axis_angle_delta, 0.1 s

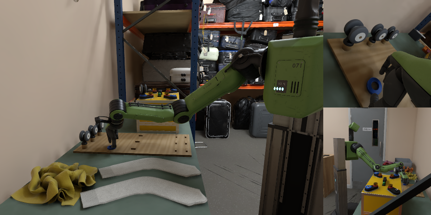R 474 -589 22, 0 0 -100, -21 -98 0, 32, tips 15 15 108, 16 79 109, 6 43 74, -10 40 66. Base. Camera 812 262 391, -58 -79 -20, -80 60 0

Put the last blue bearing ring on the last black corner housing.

position: 0.0 0.0 -1.3; rotation: -0.01 0.02 1.00 1.2; gripper: 3.2; thumb: 0.0 0.0 0.0; index: 0.0 0.0 0.0; middle: 0.0 0.0 0.0; ring: 0.0 0.1 -0.1
base: 0.0 0.0 0.0
